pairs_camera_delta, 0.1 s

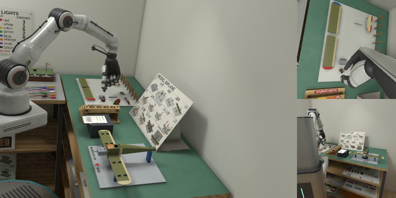R -278 -72 1914, -18 93 -31, 6 32 94, 11, tips 21 43 176, 22 89 178, 8 62 106, -14 57 94, -31 56 85. Base. Camera 793, 16 -91 -38

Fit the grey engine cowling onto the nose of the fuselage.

position x=+1 y=+1 z=-2 rotation rx=+2.7 ry=-7.9 rz=+1.7 grip=+1 thumb thumb_x=+0 thumb_y=+0 thumb_z=+0 index index_x=+1 index_y=+1 index_z=+0 middle middle_x=+0 middle_y=+0 middle_z=+0 ring ring_x=+0 ring_y=+0 ring_z=+0 little little_x=+0 little_y=+0 little_z=+0 | base forward=+0 left=+0 turn_left=+0.0
